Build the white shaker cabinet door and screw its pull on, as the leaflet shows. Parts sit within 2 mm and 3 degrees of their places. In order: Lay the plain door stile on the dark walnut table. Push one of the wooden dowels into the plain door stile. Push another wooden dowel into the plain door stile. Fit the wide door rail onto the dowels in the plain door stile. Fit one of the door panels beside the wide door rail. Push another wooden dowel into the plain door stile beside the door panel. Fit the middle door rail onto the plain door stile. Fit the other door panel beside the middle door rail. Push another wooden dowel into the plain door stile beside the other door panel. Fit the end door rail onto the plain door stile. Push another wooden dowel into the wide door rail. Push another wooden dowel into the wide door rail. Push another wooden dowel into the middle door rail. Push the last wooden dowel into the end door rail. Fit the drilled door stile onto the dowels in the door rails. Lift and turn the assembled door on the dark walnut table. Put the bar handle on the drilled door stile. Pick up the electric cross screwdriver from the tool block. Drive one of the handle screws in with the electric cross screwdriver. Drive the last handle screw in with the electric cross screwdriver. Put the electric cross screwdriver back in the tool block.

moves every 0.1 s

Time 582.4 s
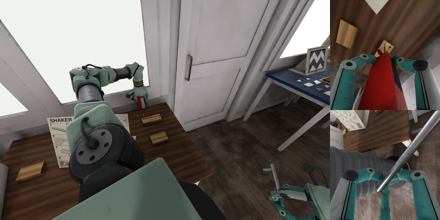C542 R588622276433570525568571480007t500488632i510506632m491506632e617588191 L459634412500600499401500514041t500525646i526484646m474484646e425558352 E558542

hold
Lt500488496i468510484
hold
hold
L507491492497499497500t500488495m532509484
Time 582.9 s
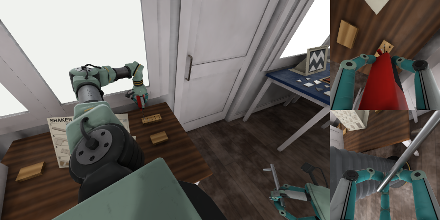C542 R588622276433570525568571480007t500488632i510506632m491506632e617588191 L459633412500600499401500514041t500525646i526484646m474484646e425558352 E558542

L515484485494497493500
L528473474488495488500
L537464465484493483500
L545457458480492480500
L548454454478491478500
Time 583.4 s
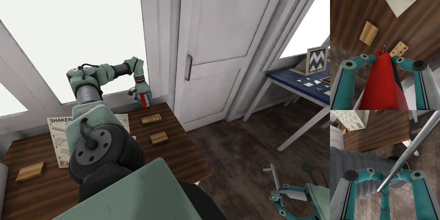C542 R588622276433570525568571480007t500488632i510506632m491506632e617588191 L468626404513598487401514507041t500525646i526484646m474484646e424558351 E558542

L549453453476491478500
L549454453475491478500
L550454453474492478500
L551454452473492479500e502503500
L551453452473493479500e502505501
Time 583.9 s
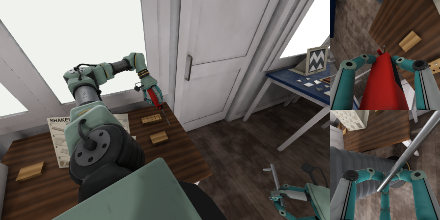C542 R588622276433570525568571480007t500488632i510506632m491506632e617588191 L489609386543582461410541487041t500525646i526484646m474484646e422558350 E558542

L551454452472493480500e502505501
L551454452472494480500e502503501
L551455452472494480500e503502502
Rt501511493i481489481m516491486 L551455451471495481500e505502503
L551455451471496481500
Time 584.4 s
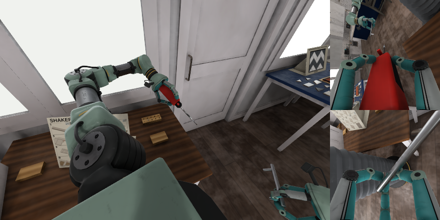C542 R588622276433570525568571480007t500488632i510506632m491506632e617588191 L512589365567545440427555459041t500525646i526484646m474484646e422560350 E558542

L550456452471497482500
L548458454472497482500
L541464461476497485500
L533472469481498489500
L520482481488498493500
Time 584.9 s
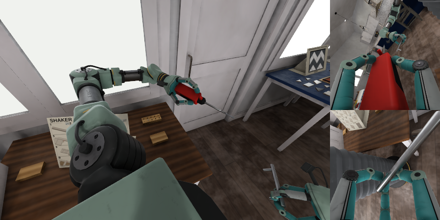C542 R588622276433570525568571480007t500488632i510506632m491506632e617588191 L530573349574506433440552439041t500525646i525484646m474484646e425559353 E558542

hold
hold
hold
hold
L500498497
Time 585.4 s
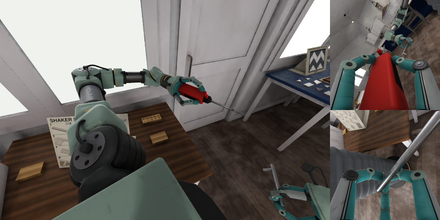C542 R588622276433570525568571480007t500488632i510506632m491506632e617588191 L533571347575500434443550435041t500525646i525484645m474484646e426558353 E558542

hold
B498500503
B493501511
B485502524
B477503537
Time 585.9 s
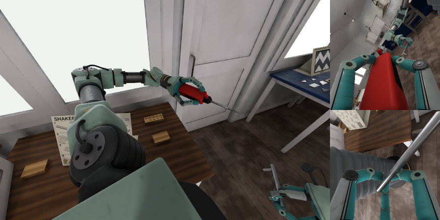C542 R587623276433570525567571480007t500488632i510506632m491506632e615588191 L532571347575501434442550435041t500525646i525484645m474484646e424558353 E558542

B470503549
B463504560
B457504569
B453504575
B451504580
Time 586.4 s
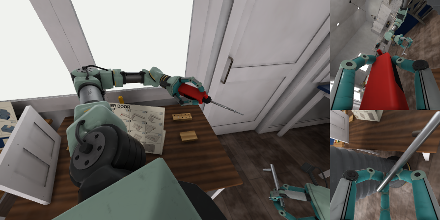C542 R587622275433570525568571480007t500488632i510506632m491506632e617588190 L532571346575500434443550435041t500525646i525484645m474484646e426559352 E558542

B450504582
Rt501511492 B449503583
B451503580
B454504576
B458504568
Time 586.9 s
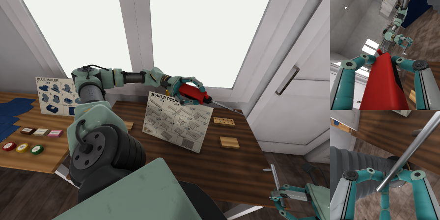C542 R588622276434570525568571480007t500488632i510506632m491506632e617588193 L533571346575500434443550435041t500525646i525484645m474484646e422558350 E558542

B463504560
B469503549
B477502538
B485502525
B493501512
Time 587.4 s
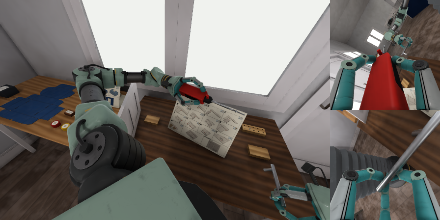C542 R589622276434570525568571480007t500488632i510506632m491506632e619588192 L534571347575500434443550435041t500525646i525484645m474484646e429558354 E558542

B498503508
B499509515
B497517529
B494524542
B492531553
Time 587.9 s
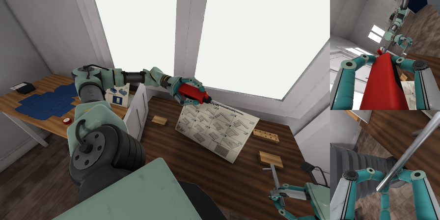C542 R587623276433570525567571481007t500488632i510506632m491506632e615588193 L532571347575501434442550435041t500525646i525484645m474484646e424559354 E558542

B490536563
B488540571
B487543577
B487546581
B487546582
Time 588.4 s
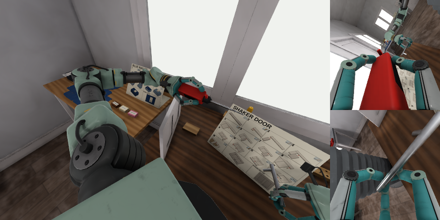C542 R587622276433570525568571480007t500488632i510506632m491506632e617588191 L532571347575500434443550435041t500525646i525484645m474484646e426559353 E558542

B487545581
B487544578
B488541573
B490537565
B492531556
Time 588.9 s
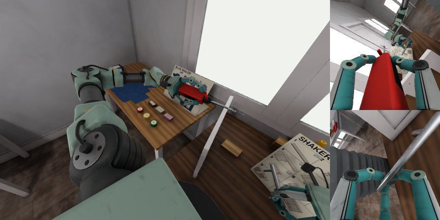C542 R588622275434571525568571480007t500488632i510506632m491506632e618588190 L533571346575500434443550435041t500525646i525484645m474484646e427559352 E558542

B493525545
B495518533
B498511519
hold
hold
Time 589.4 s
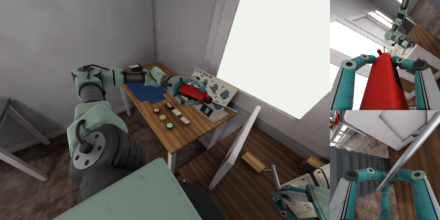C542 R589622275434570525568571480007t500488632i510506632m491506632e619588190 L534571346575500434443550435041t500525646i525484645m474484646e428558353 E558542

hold
hold
hold
hold
hold
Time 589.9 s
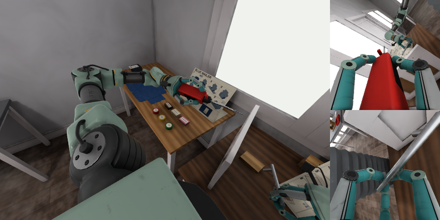C542 R588622276433570525568571480007t500488632i510506632m491506632e617588192 L533571347575500434443550435041t500525646i525484645m474484646e426559353 E558542

hold
hold
hold
hold
hold
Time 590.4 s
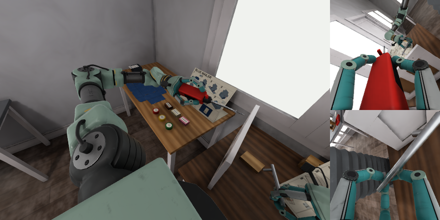C542 R588622276433570525568571480007t500488632i510506632m491506632e617588191 L533571347575500434443550435041t500525646i525484645m474484646e426558353 E558542

hold
E495500
E474503
E442508
E408514
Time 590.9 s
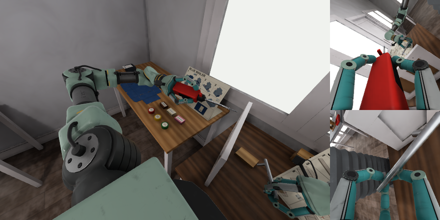C543 R584622283432570520569571486007t500488632i510506632m491506632e620588201 L523571349580500440448550431041t500525646i525484645m474484646e417558347 E553543

E384518
E376519
E387517
E416512
Rt501512492i482488482
